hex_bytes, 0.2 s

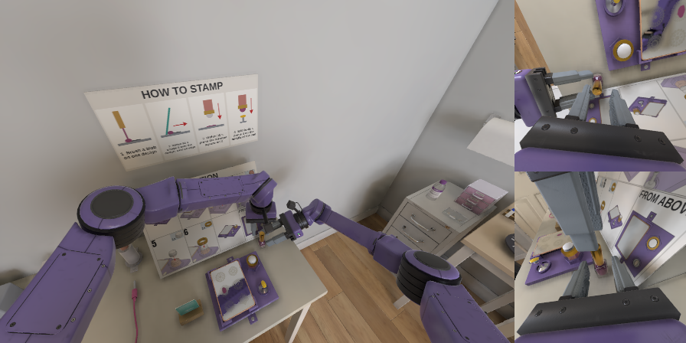R 39 635 411, -88 40 -24, -25 2 97, 42. L 11 581 401, 0 100 0, -100 0 -4, 36. Base. Camera 1465, 0 62 78, 100 0 0

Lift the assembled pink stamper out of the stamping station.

8D97DD7AC6D76979D08E38588ED7A380E8535369CC800800800
